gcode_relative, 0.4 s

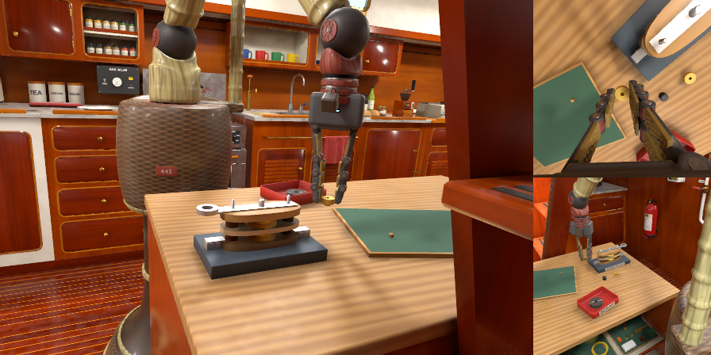R 606 373 96, 1 0 -100, -38 -93 0, 24. Base. Camera 1246 191 285, -96 10 -25, 9 99 6

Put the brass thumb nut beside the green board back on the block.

G91 G1 X35.1 Y-55.6 Z44.1 A0.1 B0.2 C22.7 S14.2
